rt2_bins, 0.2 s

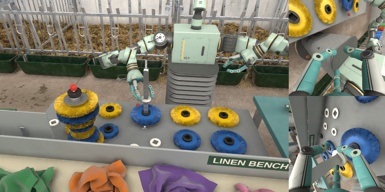R 492 -290 157, 64 33 -70, -75 9 -65, 50, tips 0 -28 147, 6 4 146, -55 31 148. L 303 167 258, -12 -72 -69, 32 -68 66, 58, tips 0 29 147, 8 -5 147, -63 -36 147. Base. Camera 1411 -168 807, -82 -9 -57, -11 99 0

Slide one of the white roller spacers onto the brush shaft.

0 128 128 99 128 128 128 171 128 128 128 128 128 128 128 128 128 128 128 128 128 128 128 152 128 128 128 128 128 128 128 128 128 128 128 128
